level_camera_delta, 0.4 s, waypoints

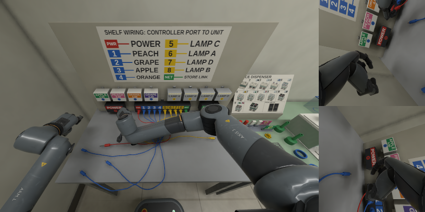R -190 521 429, 22 81 55, -78 -19 59, 16, tips 18 24 107, 26 69 109, 6 44 75, -13 40 66. L -449 458 316, -52 81 27, -23 18 -96, 16, tips 18 -24 108, 26 -69 109, 6 -44 75, -13 -41 67. Base. Camera 621, 0 70 71, 100 0 0

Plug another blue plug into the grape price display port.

R470595496527455494499t500500500i500501500m500500499r500500500 L500500500500500500501t500500500i500500500m500500500r500500500
